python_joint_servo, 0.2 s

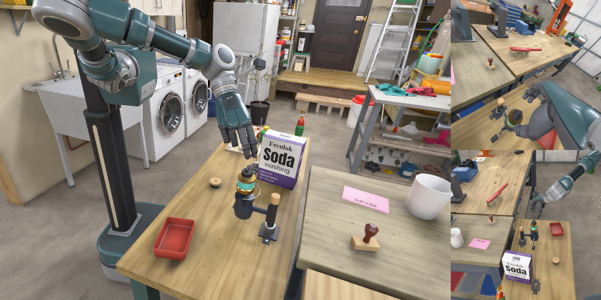R joints -25 129 19 113 -103 70 -53, 531 -364 262, 27 9 -96, 28 -96 -1, 56, tips 15 12 124, 23 82 125, 6 82 125, -10 40 66, -22 39 60. Torso joints 607. Camera 539 -923 558, -10 87 -49, 99 14 5
arm.servo_j([-0.434, 2.243, 0.337, 1.976, -1.806, 1.228, -0.919])
arm.gripper.move(0.056)
arm.move_thumb(0.015, 0.012, 0.124)
arm.move_index(0.023, 0.082, 0.125)
arm.move_middle(0.006, 0.082, 0.125)
arm.move_ring(-0.010, 0.040, 0.066)
arm.move_little(-0.022, 0.039, 0.060)
torso.move(0.607)

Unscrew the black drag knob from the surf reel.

arm.servo_j([-0.457, 2.251, 0.334, 1.964, -1.807, 1.219, -0.929])
arm.move_thumb(0.015, 0.011, 0.124)
arm.move_index(0.023, 0.083, 0.125)
arm.move_little(-0.021, 0.039, 0.059)
